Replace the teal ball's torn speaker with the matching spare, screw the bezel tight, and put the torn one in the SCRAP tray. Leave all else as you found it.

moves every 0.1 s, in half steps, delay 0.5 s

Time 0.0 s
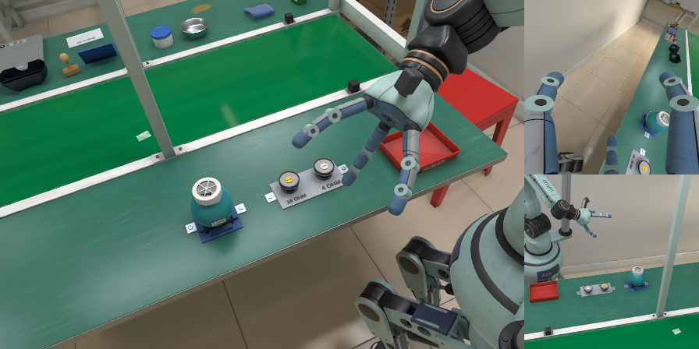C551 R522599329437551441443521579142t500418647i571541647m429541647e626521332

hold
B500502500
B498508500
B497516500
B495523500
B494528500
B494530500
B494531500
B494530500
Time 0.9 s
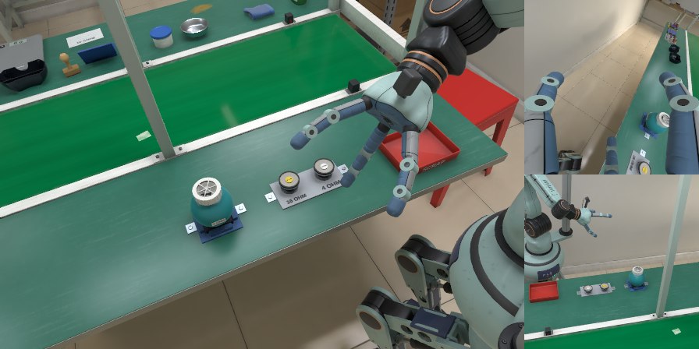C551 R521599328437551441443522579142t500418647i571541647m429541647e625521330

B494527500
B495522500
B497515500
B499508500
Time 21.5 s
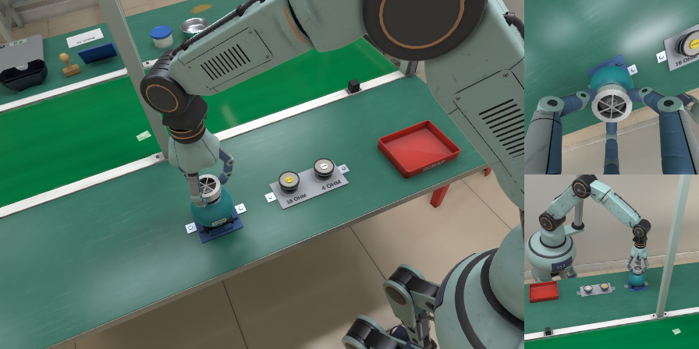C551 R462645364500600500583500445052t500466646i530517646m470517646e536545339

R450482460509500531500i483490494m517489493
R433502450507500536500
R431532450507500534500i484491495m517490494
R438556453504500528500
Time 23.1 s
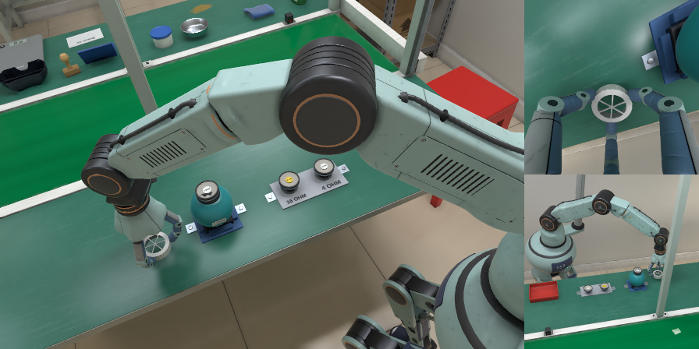C551 R433668344498600500583502444052t500467646i530517646m470517646e514569332

Ri484490494
Rt500514495m517490493
Rt500511497i488492496m513492495
R500500500t500504499i496497499m505497499
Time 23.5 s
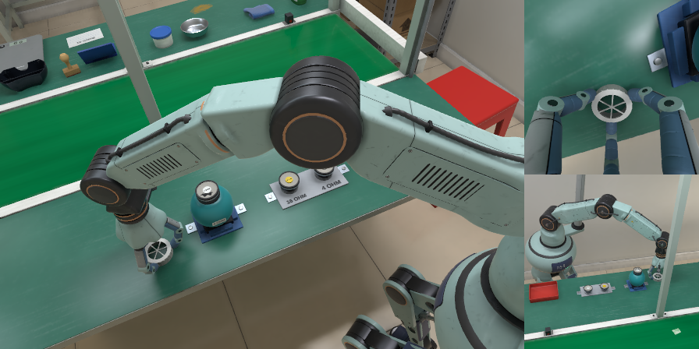C551 R433672344500600500583500444052t500467646i530517646m470517646e511575331

Rt500499500i501501500m499500500
Rt500497500i503502500m497501500
R500498500t500495500i504502500m496502500
R500486500t500483500i514508500m487508500
R500470500t500485500i511506501
R502448500501500510500t500490500m491506500
R504428502504500520500t500498500i503502500m497502500
R510406503506502528500
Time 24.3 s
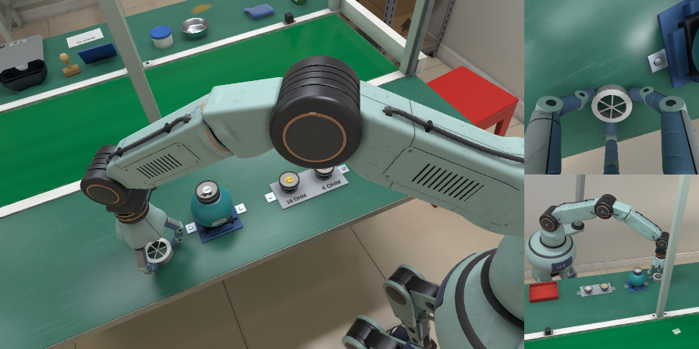C551 R433672344500600500583500444057t500464647i532518646m468518646e511575331

R515396507507502534500
R525396516507502536500
R538408525505502530500
R553432536503502512500
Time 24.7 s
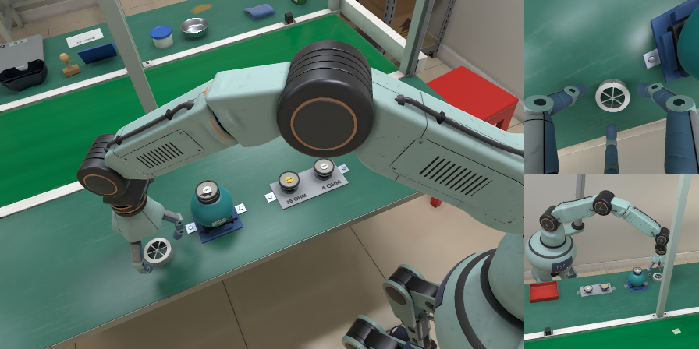C551 R433664344494600501583505444084t500449647i543525647m456525647e513570331

R566462548501504494500
R575492556498504476500
R577512558493502466500
R565522551491502463500
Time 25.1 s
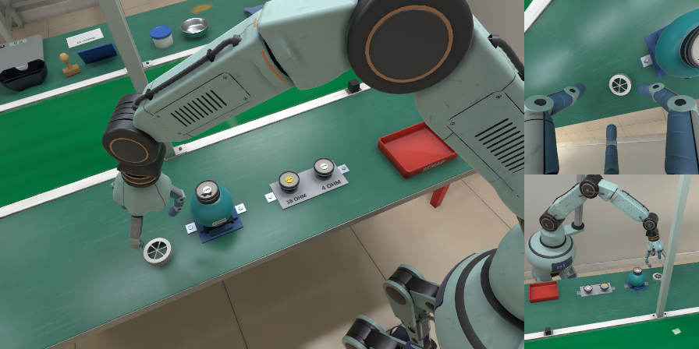C551 R436642346470595506578528444085t500450647i544525646m456525647e530548331

R552528540491502465500
R530528524494502474500
R513524509497500486500
R504516502497500494500
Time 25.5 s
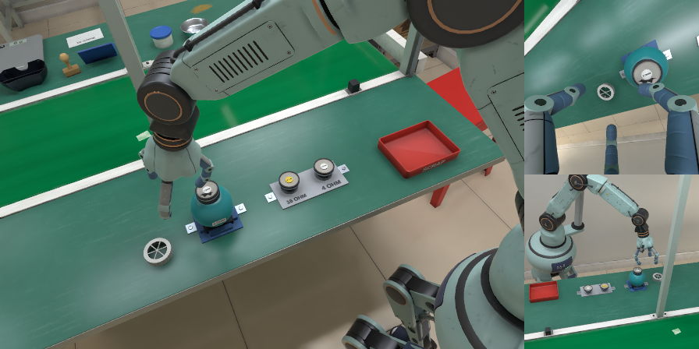C551 R452636357477597507578522442085t500450647i544525646m456525647e542539333

hold
hold
hold
R500514500t500512500i490494500m510494500
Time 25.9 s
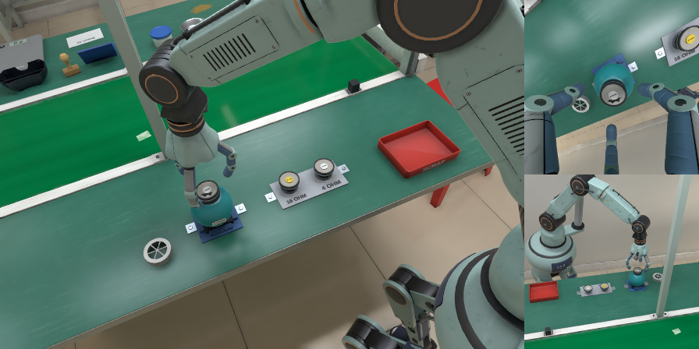C551 R462641363498600500580502440085t500450647i544525646m456525647e538543338

R500526500
R500524500t500512500i490494500m510494500
R500514500t500512500i490494500m511494500
Rt500512500i490494500m511494500
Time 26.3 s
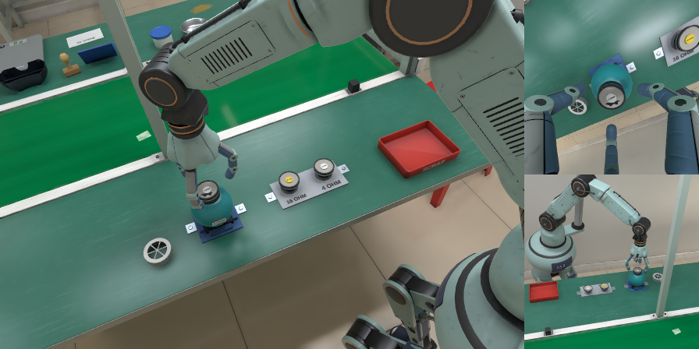C551 R462643364500600499580500440085t500450647i544525646m456525647e537544339

R500502500t500503499i497498499m503498499
Rt500509497i489493496m511494496
Rt500515494i482490492m518489492
Rt500520492i476487489m524486489
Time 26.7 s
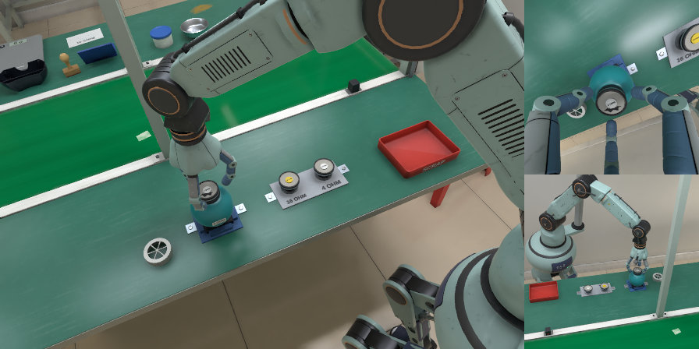C551 R462647364500600499580500440061t500462647i534520647m466519647e536545339

hold
R500494500t500518493
R500488500i478487490
R500480500
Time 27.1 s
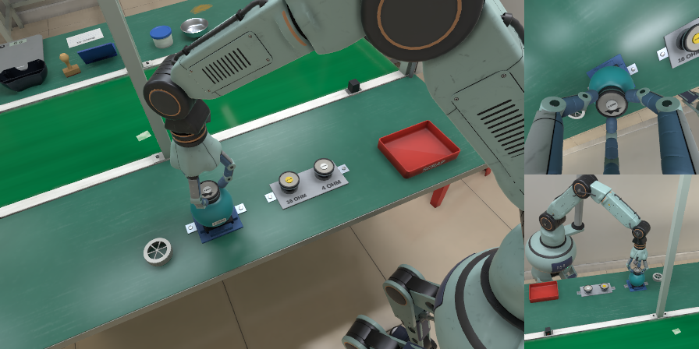C551 R462647364500600499580500440044t500470646i526515645m474515646e535546339

R500474500m523488489
R500468500
R500470500
R500482500
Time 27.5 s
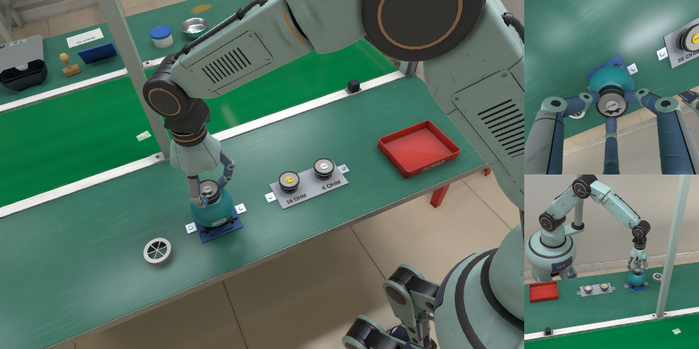C551 R462647364500600499580500440042t500472646i525515645m474514645e536546339

hold
hold
hold
R505488508505502508500
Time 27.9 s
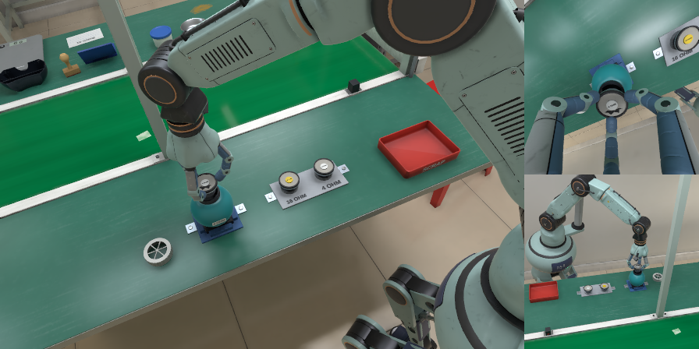C551 R462641364499600500580500440042t500472646i525515645m475514645e537544339

R512478519508504517500
R523482538510510525500
R533496559513514529500
R541520575512516527500
R543542581512516523500
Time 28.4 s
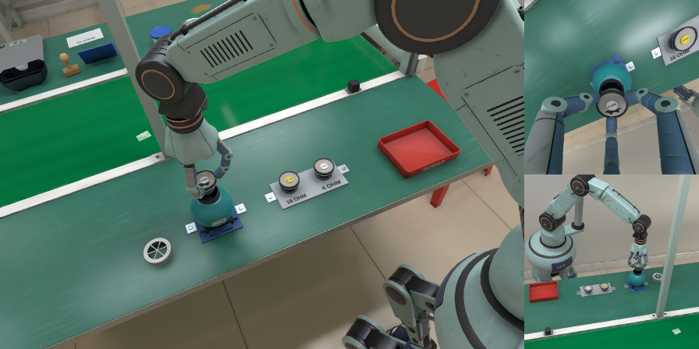C551 R462639364500600499580500440042t500472646i525515645m475515645e538543338

R538560573505516510500
R532572566498518496500
R525574556490516483500
R520568548484516475500
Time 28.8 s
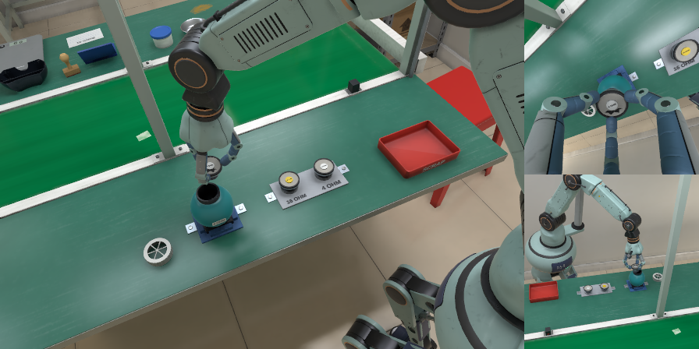C551 R467637372483598508574518436042t500472646i525515645m475515645e548536338

R515560539482514473500
R511554529484510475500
R508546519490506481500
R505536510495504490500
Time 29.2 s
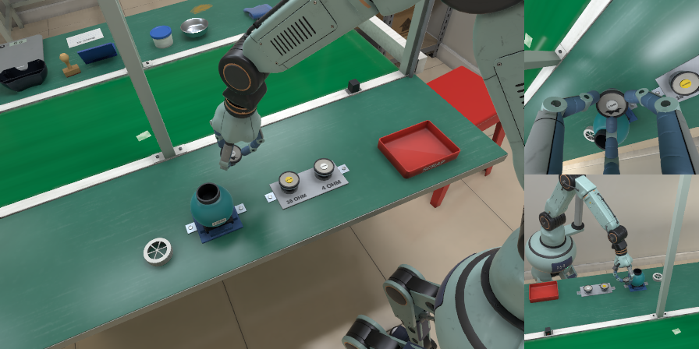C551 R475649388477596514564526428042t500472646i526515645m475515645e549537344

R502524504
R500516500
hold
R500502500
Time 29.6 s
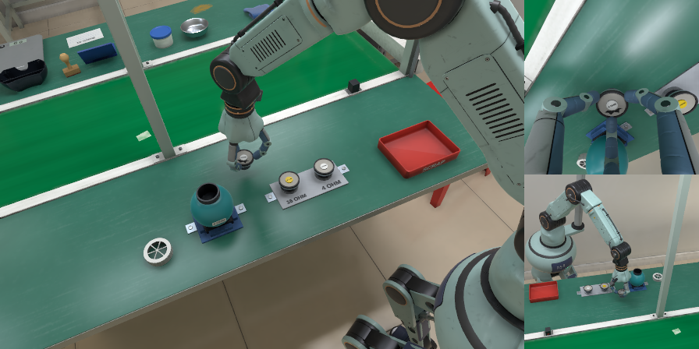C551 R479662396496600502559504420042t500472646i526515645m475515645e539550354

R500502500
hold
Rt500513495i483490493m517491493
Rt500505498i494497498m506497498
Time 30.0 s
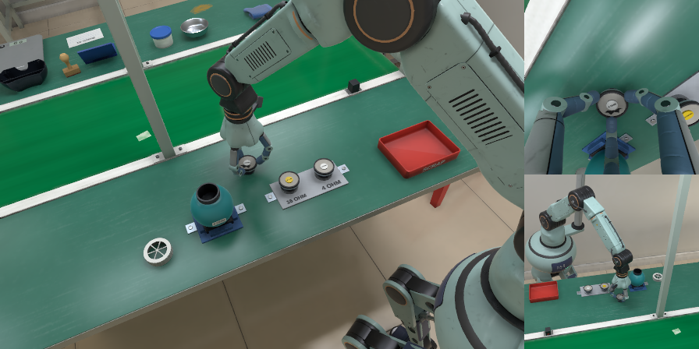C551 R480668398500600500558500418042t500472646i526515645m475515645e536555357

R500500500t500499500i501500500m499500500
Rt500497500i503501500m497501500
R500498500t500495500i504502500m496502500
R500488500t500481500i515509500m485509500
R502474500t500480501i516510501m484510501
R516458497505502508500t500486501i512508501m487508501
R538450495511506515500
R569458490516510521500t500499500i502501500m498501500
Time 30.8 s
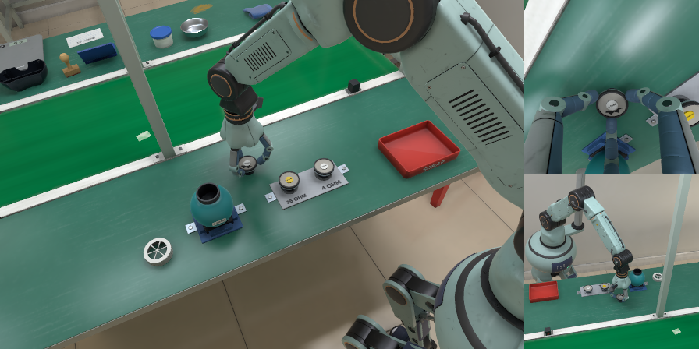C551 R480668398500600500558500418047t500469646i528516646m472516646e536555357

R593474486518514525500
R603490485514516521500
R607500487509516511500
R603506489498516496500
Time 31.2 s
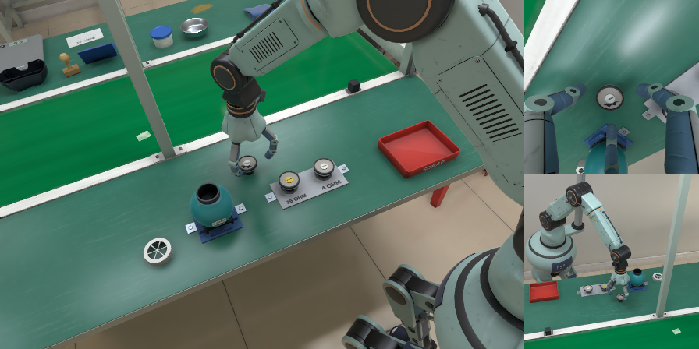C551 R482662397496600503557505418083t500450647i542525647m457525647e539550355

R595508490485516483500
R580512491478516478500
R564516493476514476500
R542518496482508481500
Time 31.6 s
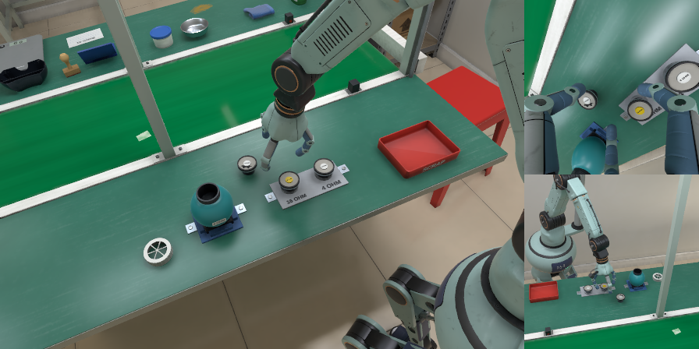C551 R502657394481597516546523414085t500450647i544525647m456525647e556535346

R522518500489504489500
R508510499
R502504500
hold
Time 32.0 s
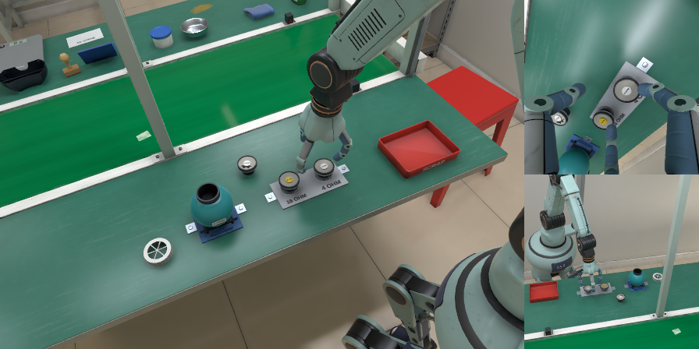C551 R522659392493599507536509407085t500450647i544525647m456525647e563531344

hold
R496514498t500506500i495497500m505497500
R494526495t500512500i490494500m510494500
R496524496t500512500i490494500m510494500
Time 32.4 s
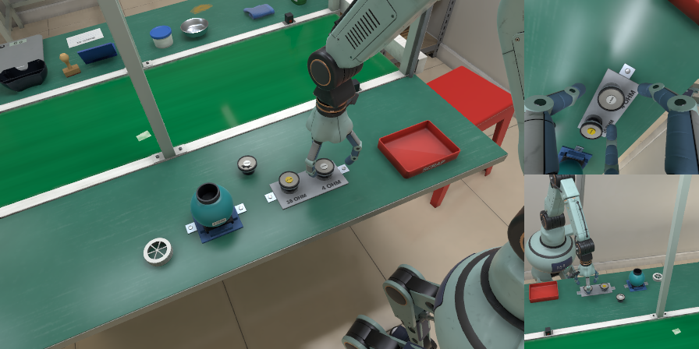C551 R526662391500600500534500406085t500450647i544525647m456525647e561533348

R500516498t500512500i490494500m510494500
Rt500512500i490494500m511494500
R500502500t500508500m507496500
Rt500506498i493496498m507496498
Rt500513496i484491494m516491494
